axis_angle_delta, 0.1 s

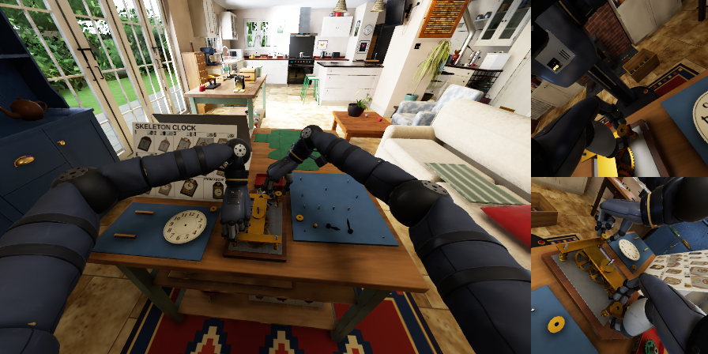R 610 -10 87, 0 0 -100, -32 95 0, 28, tips 15 26 124, 24 68 125, 6 69 125, -10 40 66, -21 39 60. L 441 117 87, -1 -1 -100, 100 5 -1, 16, tips 16 -31 124, 24 -63 125, 6 -63 125, -10 -43 56, -22 -42 51. Base. Camera 138 6 509, 80 5 -60, 6 -100 0

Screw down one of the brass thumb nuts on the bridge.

right position: 0.0 0.0 0.0; rotation: -0.71 -0.03 -0.71 0.7; gripper: 1.9; thumb: 0.0 0.3 0.0; index: 0.0 -0.4 0.0; middle: 0.0 -0.4 0.0; ring: 0.0 0.0 0.0; little: 0.0 0.0 0.0
left position: -0.1 0.0 0.0; rotation: 0.62 -0.53 0.58 0.9; gripper: 1.5; thumb: 0.0 0.1 0.0; index: 0.0 -0.1 0.0; middle: 0.0 -0.1 0.0; ring: 0.0 0.0 0.0; little: 0.1 0.1 0.1
base: 0.0 0.0 0.0
